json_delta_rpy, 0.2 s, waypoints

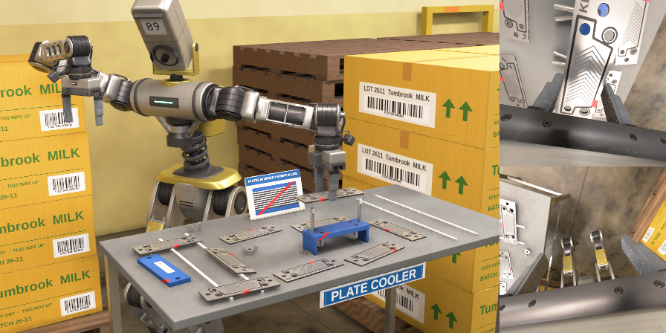R 397 -69 328, 0 0 -100, 0 -100 0, 110. L 230 622 159, 1 -1 -100, 55 83 0, 57. Base. Camera 1738 1299 658, -83 -50 -25, -51 86 -2

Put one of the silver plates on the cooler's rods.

{"right": {"position": {"x": 0.0, "y": 0.0, "z": 0.1}}, "left": {"position": {"x": -21.0, "y": 9.1, "z": -11.3}, "rotation": {"roll": 0.5, "pitch": 0.3, "yaw": 3.5}, "grip": 0.35}, "base": {"forward": -0.1, "left": 0.1, "turn_left": 0.0}}
